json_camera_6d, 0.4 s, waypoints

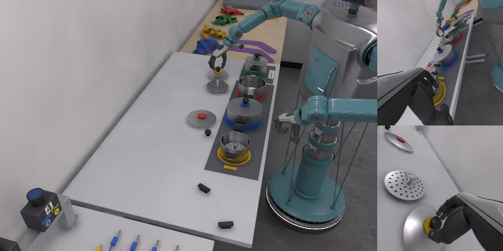R 177 -349 1950, 0 80 60, -94 20 -26, 38, tips 15 20 125, 21 73 125, 4 73 125. L 372 45 1253, 0 80 60, 56 50 -66, 29, tips 16 -17 107, 16 -77 107, 6 -44 74. Base. Camera 1796, 0 -80 -60
{"right": {"position": [0.177, -0.349, 1.950], "rotation": [0.330, 0.566, -0.755, -0.944, 0.201, -0.262], "gripper": 0.038, "thumb": [0.015, 0.020, 0.125], "index": [0.021, 0.073, 0.125], "middle": [0.004, 0.073, 0.125]}, "left": {"position": [0.372, 0.045, 1.253], "rotation": [0.825, -0.341, 0.450, 0.565, 0.496, -0.660], "gripper": 0.029, "thumb": [0.016, -0.017, 0.107], "index": [0.016, -0.077, 0.107], "middle": [0.006, -0.044, 0.074]}, "base": [0.000, 0.000, 0.000]}

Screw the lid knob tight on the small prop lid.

{"right": {"position": [0.178, -0.349, 1.950], "rotation": [0.503, 0.518, -0.692, -0.864, 0.304, -0.400], "gripper": 0.026, "thumb": [0.015, 0.028, 0.125], "index": [0.021, 0.068, 0.125], "middle": [0.004, 0.068, 0.125]}, "left": {"position": [0.372, 0.045, 1.253], "rotation": [0.825, -0.341, 0.450, 0.565, 0.496, -0.660], "gripper": 0.029, "thumb": [0.016, -0.016, 0.107], "index": [0.016, -0.078, 0.107], "middle": [0.006, -0.044, 0.074]}, "base": [0.000, 0.000, 0.000]}
